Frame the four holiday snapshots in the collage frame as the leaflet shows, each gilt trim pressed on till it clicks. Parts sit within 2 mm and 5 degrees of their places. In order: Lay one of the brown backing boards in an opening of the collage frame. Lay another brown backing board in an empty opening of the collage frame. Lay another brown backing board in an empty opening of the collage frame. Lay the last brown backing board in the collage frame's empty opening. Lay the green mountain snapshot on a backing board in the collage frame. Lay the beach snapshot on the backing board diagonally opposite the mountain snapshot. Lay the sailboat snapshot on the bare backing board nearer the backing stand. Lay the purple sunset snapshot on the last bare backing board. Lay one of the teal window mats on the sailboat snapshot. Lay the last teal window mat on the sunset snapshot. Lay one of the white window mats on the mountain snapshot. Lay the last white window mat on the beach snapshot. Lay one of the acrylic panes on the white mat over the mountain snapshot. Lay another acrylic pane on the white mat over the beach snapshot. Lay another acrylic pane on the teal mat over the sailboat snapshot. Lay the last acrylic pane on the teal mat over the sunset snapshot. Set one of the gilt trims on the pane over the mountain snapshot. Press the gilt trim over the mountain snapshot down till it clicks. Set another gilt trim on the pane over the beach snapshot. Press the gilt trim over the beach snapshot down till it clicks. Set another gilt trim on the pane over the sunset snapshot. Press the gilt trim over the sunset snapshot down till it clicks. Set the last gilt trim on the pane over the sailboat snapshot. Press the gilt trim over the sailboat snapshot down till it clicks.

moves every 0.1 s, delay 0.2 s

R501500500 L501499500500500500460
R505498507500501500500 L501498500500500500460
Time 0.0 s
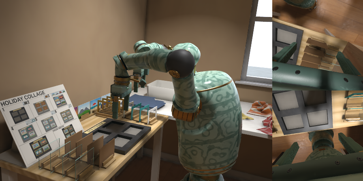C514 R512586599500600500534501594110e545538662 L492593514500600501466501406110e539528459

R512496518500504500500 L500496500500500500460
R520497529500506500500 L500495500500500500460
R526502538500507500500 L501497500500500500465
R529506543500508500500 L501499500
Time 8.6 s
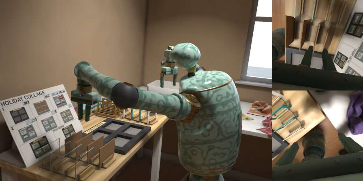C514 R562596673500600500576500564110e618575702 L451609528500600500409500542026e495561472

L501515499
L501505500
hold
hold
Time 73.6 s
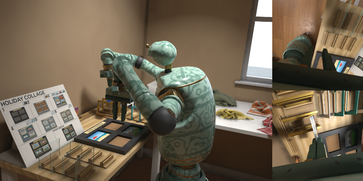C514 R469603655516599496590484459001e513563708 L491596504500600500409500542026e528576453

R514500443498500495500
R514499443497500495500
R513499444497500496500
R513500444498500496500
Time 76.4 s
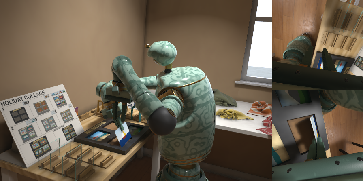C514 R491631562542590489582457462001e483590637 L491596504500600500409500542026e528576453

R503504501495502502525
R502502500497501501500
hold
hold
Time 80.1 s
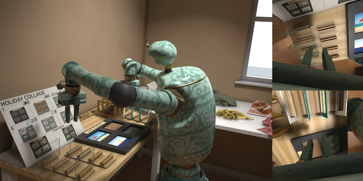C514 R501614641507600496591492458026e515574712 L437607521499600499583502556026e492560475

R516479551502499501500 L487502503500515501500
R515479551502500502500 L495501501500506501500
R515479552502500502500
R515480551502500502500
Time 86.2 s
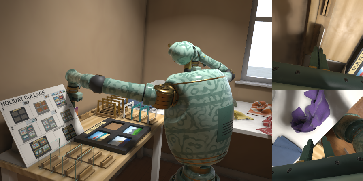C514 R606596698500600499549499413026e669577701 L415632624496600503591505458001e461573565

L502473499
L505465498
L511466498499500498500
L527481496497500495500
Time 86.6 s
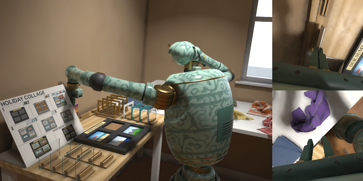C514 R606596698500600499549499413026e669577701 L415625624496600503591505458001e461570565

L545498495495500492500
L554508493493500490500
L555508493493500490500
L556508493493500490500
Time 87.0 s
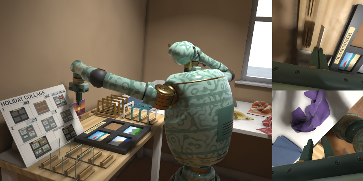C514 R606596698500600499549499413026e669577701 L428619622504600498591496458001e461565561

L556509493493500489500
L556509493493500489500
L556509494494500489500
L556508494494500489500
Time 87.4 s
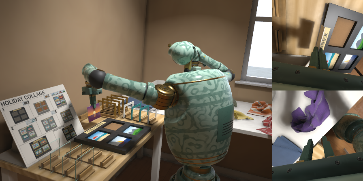C514 R606596698500600499549499413026e669577701 L451623619517598487589479459001e461565557

L554507493493500489500
L546506494494500491500
L536505496496500493500
L521503498
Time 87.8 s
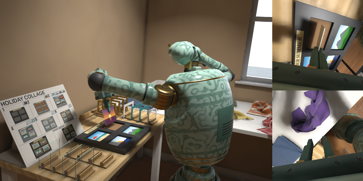C514 R606596698500600499549499413026e669577701 L473626616530593478585463462001e460568556

hold
L501500500500500499500
hold
hold
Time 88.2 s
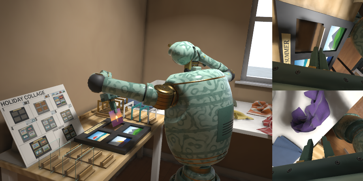C514 R606596698500600499549499413026e669577701 L480627615534591476583459463001e460570557

hold
hold
L501500500
hold
hold
L501499499
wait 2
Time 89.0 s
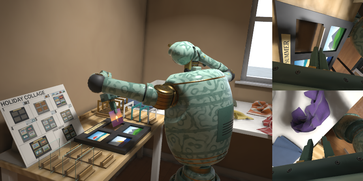C514 R606596698500600499549499413026e669577701 L480627616535590476583458463001e460570557

L501500498499501499500
L502501497
L502502497
L502504498
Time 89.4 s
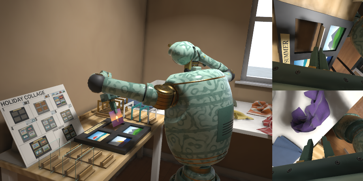C514 R606596698500600499549499413026e669577701 L481627615536590475582457462001e460570557

L502505500499500500500
L502506502
L503504502500500500500
L503503500502499499500
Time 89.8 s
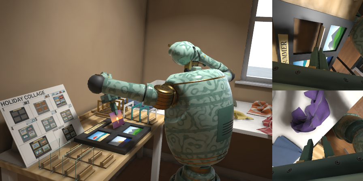C514 R606596698500600499549500413026e669577701 L481629615536590474582457463001e460571557

L502504498503498499500
L502506496504498498500
L502506496505498498500
L501504496504498498525
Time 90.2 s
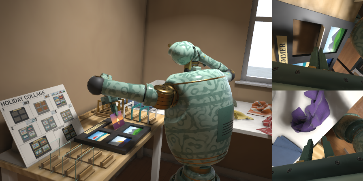C514 R606596698500600499549500413026e669577701 L482631615537590477582457463001e460573556

hold
hold
hold
L500500499501500500500
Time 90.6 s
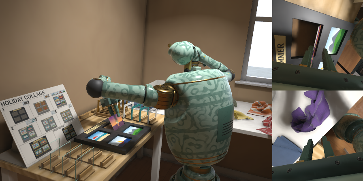C514 R606596698500600499549499413026e669577701 L482633613539590481582457463026e459575552

L495502501502500502500
L489505503503500505500
L484508505503500506500
L483511506502500505500
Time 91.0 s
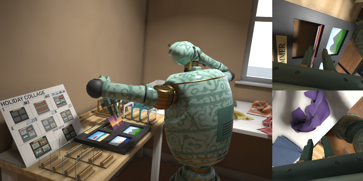C514 R606596698500600499549500413026e669577701 L481634614538591483583459462026e459575551

L487513506502500505500
L491515504503500505500
L494516502503500506500
L495515502503500506500
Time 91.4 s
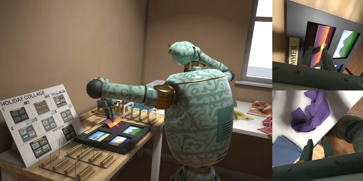C514 R606596698500600499549499413026e669577701 L475639616531594486586466461026e459576552

L492509504503500506500
L488503505503500506500
L491499504
hold
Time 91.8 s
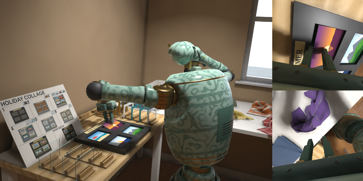C514 R606596698500600499549499413026e669577701 L472644618523597490588475460026e459579552

L500499500500500501500
hold
hold
L501499499
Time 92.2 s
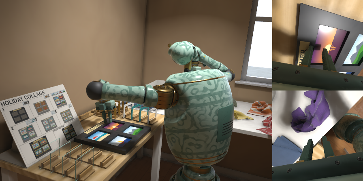C514 R606596698500600499549499413026e669577701 L470644619520598491589478460026e459578552

R501494499e501495499 L501494499e501495499
R501485498e501487498 L501484499e504489498
R502477498501500501500e501480498 L501475500e506483498
R502474499e499479499 L501473499e506481499
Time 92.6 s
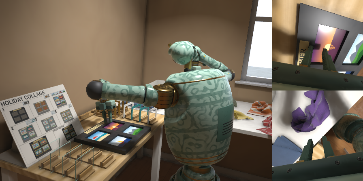C514 R606594698500600499549499413026e669576701 L470642618520598491589478460026e459578552

R501477500e498482500 L500478500e506482499
R499482500e499484500 L500483500e506484499
R499482500e499481499 L500482500e506482500
R500481500e500480499 L500482499e506481500
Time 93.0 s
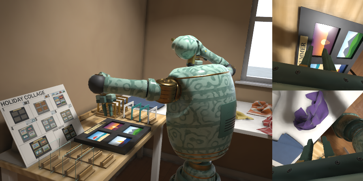C514 R607584698499600500549501413026e669568701 L470632618520598491589478459026e461570551

R500486500500500500500e501482498 L500487500e506484501
R499495501499500499500e501491499 L500496500
Re500497499
R500500500500500500500
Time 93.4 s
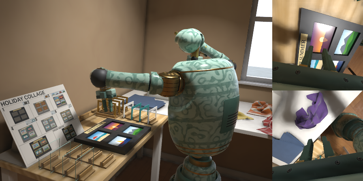C514 R606578698500600500549500413026e669560701 L470626619520598491589478460026e464563552

hold
R501499499
L503497502
L512494509501500501500
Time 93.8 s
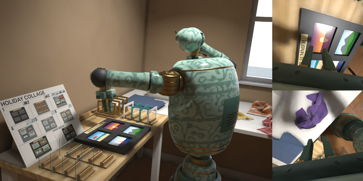C514 R606578698500600499549499413026e669559700 L470626619520598491589478460026e464562552

L524491516501501502500
L534491524502502504500
L540494528502502504500
L543496530502503504500
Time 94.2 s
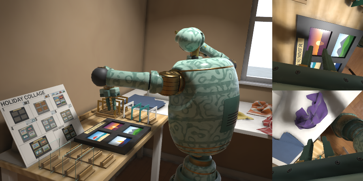C514 R606578698500600499549499413026e669559700 L477624623518598492589480459026e464562555

L543496531503503504500
L543495530503502504500
L543495530503502504500
L542495530503502504500
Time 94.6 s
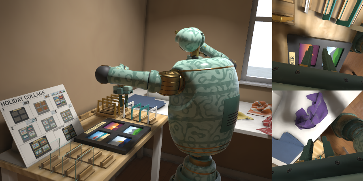C514 R606578698500600499549499413026e669559700 L494622636511599494588487455026e467561568

L542496530503503504500
L542496530503503504500
L541496528503502504500
L534496523502502504500
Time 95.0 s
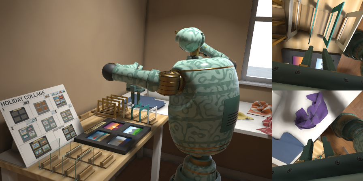C514 R606578698500600499549499413026e669559700 L512621648505600497587495451026e473561584

L524497517
L512498508501501501500
L504499502
hold
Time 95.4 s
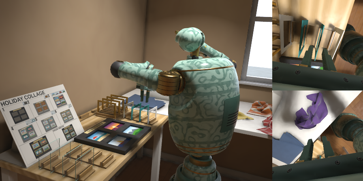C514 R606578698500600499549500413026e669559700 L524619657500600499586499449026e483559598

hold
L500508499
L500517498
L500522497500499499500
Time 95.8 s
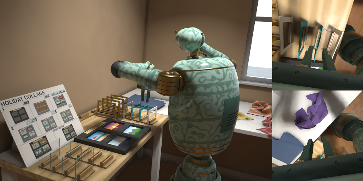C514 R606578698500600499549499413026e669559700 L525620657500600500586500449026e483559598

L500522497
L500520497
L500517498
L500511498
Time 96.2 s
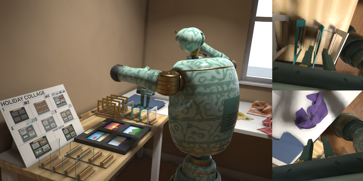C514 R606578698500600499549499413026e669559700 L525629656501600500587499450026e483564598

hold
hold
L501499500500500500474
hold
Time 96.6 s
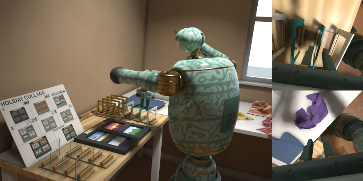C514 R606578698500600499549499413026e669559700 L525633656501600500587499450026e483567598

hold
hold
L500497499e499503499
L500485500
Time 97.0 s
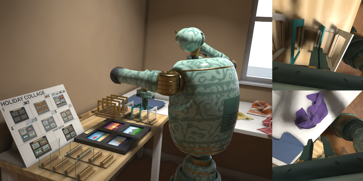C514 R606578698500600499549499413026e669559700 L525633656501600500587499450002e483567598

L498473497500500499500
L492471486499500499500
L485479471498499498500
L478489460498499497500
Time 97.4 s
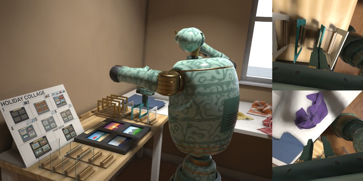C514 R606578698500600499549499413026e669560700 L524625655502600500586499450002e482565597

L474496453497499496500
L474500450496499496500
L475501448495499496500
L478502447495499495500
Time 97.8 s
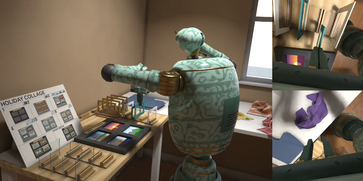C514 R606578698500600499549499413026e669560700 L515621638506600497587494451002e472562583

L481503446495499494500
L483505444494499494500
L485506444494499494500
L485506444494498493500
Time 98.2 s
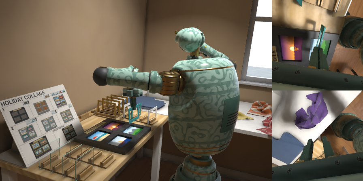C514 R606578698500600499549499413026e669560700 L506622617513599492587485453002e465562561

L486505444494498493500
L486505444493498493500
L486505444493499493500
L485505444494499493500
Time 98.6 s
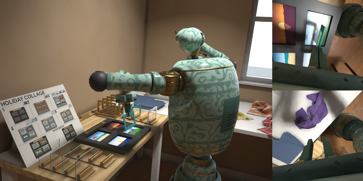C514 R606578698500600499549499413026e669560700 L500624594523596485586473457002e465563537

L486505445494499494500
L488504452495499495500
L491503463495499496500
L495502479
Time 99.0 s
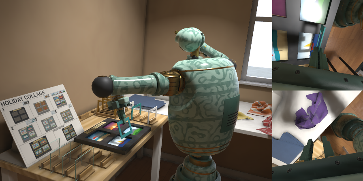C514 R606578698500600499549499413026e669560700 L494626572532592478584462461002e471564514

L498501492498500499500
hold
hold
L501502499500500499500
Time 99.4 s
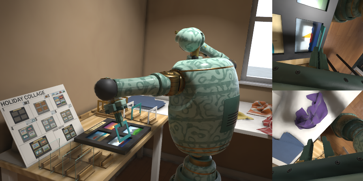C514 R606578698500600499549499413026e669560700 L492627564535590476583458463002e476565507

L503505498
L503507499
L503507501499501500500
L502505501500500500500
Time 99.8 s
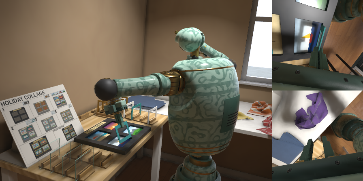C514 R606578698500600499549499413026e669560700 L493629564536590475582457463002e476565507

L503503501501499500500
L502503498503498499500
L502504496505498498500
L502504496505498498500
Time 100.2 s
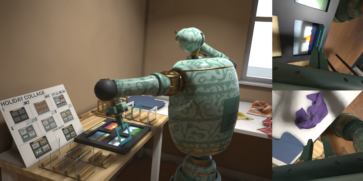C514 R606578698500600499549500413026e669560700 L493631564536590476582457463002e475566507

L501503496504498498524
hold
hold
hold
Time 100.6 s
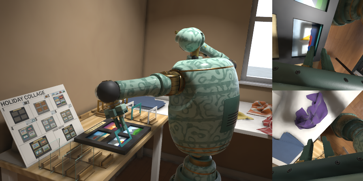C514 R606578698500600499549499413026e669560700 L494632563540590483582457463026e478566503

L500500500
L495503502501500503500
L489506504502500505500
L485509506502500506500
L484511507502500505500
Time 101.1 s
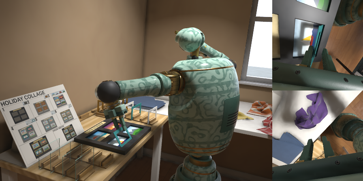C514 R606578698500600499549500413026e669560700 L492633563537591484583459462026e478566502

L486513506503500505500
L490515504503500505500
L495517502503500506500
L495516502503500506500
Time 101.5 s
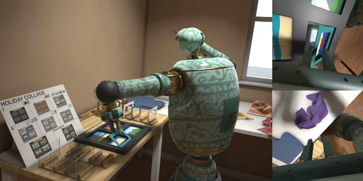C514 R606578698500600499549499413026e669560700 L486638566531594487586467461026e477567504

L492510503503500506500
L488503505503500506500
L491499504502500504500
hold
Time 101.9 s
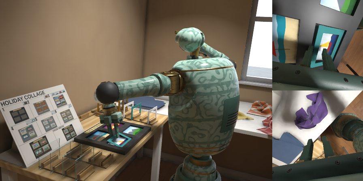C514 R606578698500600499549499413026e669560700 L483644567523597491588475460026e477568504

L500499500500500501500
hold
hold
L505493514500501501500
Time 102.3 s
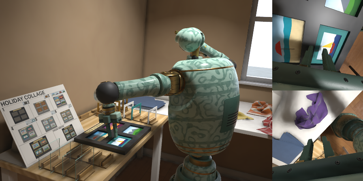C514 R606578698500600499549500413026e669560700 L481644568520598492589478460026e477568504

L510486530501501502500
L514484545502501502500
L516486552502501503500e477495548
L518487555502502503500e479497556
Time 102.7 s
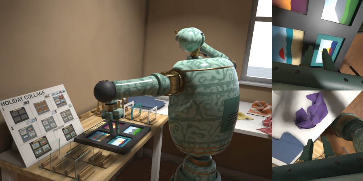C514 R606578698500600499549500413026e669560700 L484640576518598492589480459026e474568509

L518487555502502503500e483496557
L519487555502502503500e488498559
L518487556502502503500e492498558
L518488556502502503500e497497558
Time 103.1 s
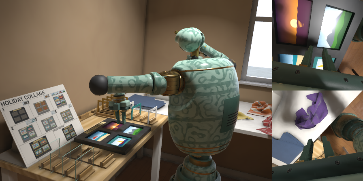C514 R606578698500600499549499413026e669560701 L491635599514599494589485456026e466567531

L518488555503501503500
L518487555503501503500
L517486556503502503500
L517487556502502504500
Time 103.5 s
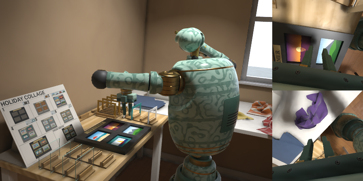C514 R606578698500600499549499413026e668560701 L499630622509600496588490454026e464565556

L517487556502502504500
L518487555503502503500
L517487554503502503500
L514489547502501503500
